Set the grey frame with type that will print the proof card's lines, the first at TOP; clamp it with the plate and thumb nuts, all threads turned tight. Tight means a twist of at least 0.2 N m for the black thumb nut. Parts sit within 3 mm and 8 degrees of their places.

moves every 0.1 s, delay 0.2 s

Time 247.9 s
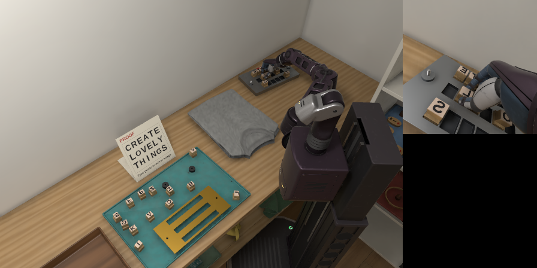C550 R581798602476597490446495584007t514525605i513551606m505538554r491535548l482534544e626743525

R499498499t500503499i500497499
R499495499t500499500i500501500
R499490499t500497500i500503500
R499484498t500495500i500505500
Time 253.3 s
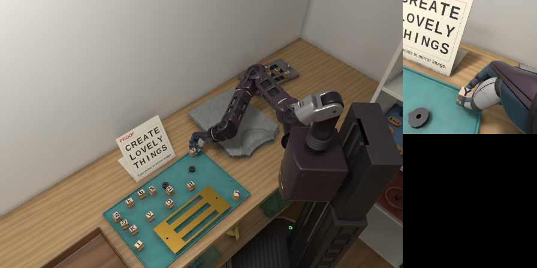C550 R493800483464588470435499576007t513525605i513552606m505537562r491534555l482533550e559744533

R500490499t501509498m500500497r500500498l501500498
R500483499r500500498
R500478499
R500474499m500500497r500500498l500500498
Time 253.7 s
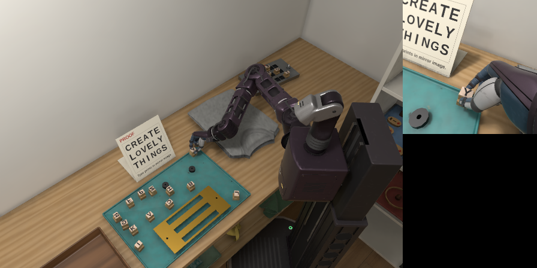C550 R493799483464588470435499576006t512525605i513551606m506537559r491534552l482533547e559743534

R500475500
R499480504500501500500
R499486511
R499492524r500501499l500501499
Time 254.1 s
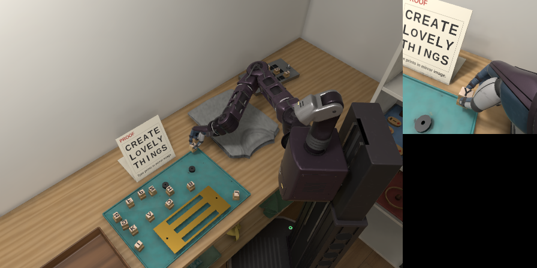C550 R493791483464588470435499576006t512525605i513551606m506537556r492534550l482533545e561740534

R499496537500501500500
R501499553500502500500
R504500564500502500500
R510499570500503500500
